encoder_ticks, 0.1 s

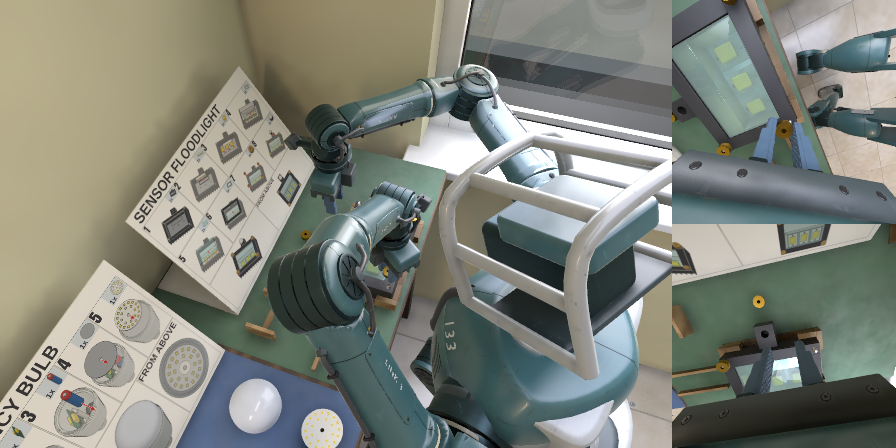R joints 97 39 -85 100 -83 99 48, 458 -159 893, -1 0 -100, 24 -97 0, 30. L joints 140 -9 -118 106 -40 53 149, 290 -84 873, 0 0 -100, -91 43 0, 21. Torso joints 245. Base. Camera 77 351 1721, 34 -46 -82, -84 -54 -5
3153,2492,1085,3182,1109,3175,2589,30,3644,1948,710,3257,1595,2655,3744,21,245,0,0,2048

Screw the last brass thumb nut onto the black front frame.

3132,2415,1064,3086,1076,3141,2248,30,3660,1926,700,3267,1620,2623,3831,17,242,0,0,2048
